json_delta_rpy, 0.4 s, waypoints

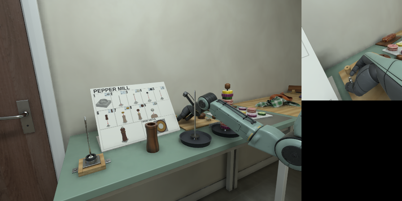R 605 -370 32, 73 -4 -68, -5 -100 0, 12, tips 20 34 149, 21 79 150, 8 53 90, -13 48 80. Base. Camera 404 488 325, 40 -90 -19, -92 -39 -6

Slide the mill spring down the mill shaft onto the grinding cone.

{"arm": {"position": {"x": 0.1, "y": 0.0, "z": 0.1}, "grip": 0.00, "thumb": {"thumb_x": 0.1, "thumb_y": 9.2, "thumb_z": 0.0}, "index": {"index_x": 1.0, "index_y": -8.6, "index_z": 1.0}, "middle": {"middle_x": -0.1, "middle_y": 0.3, "middle_z": -0.4}, "ring": {"ring_x": 0.0, "ring_y": 0.7, "ring_z": 0.1}}}
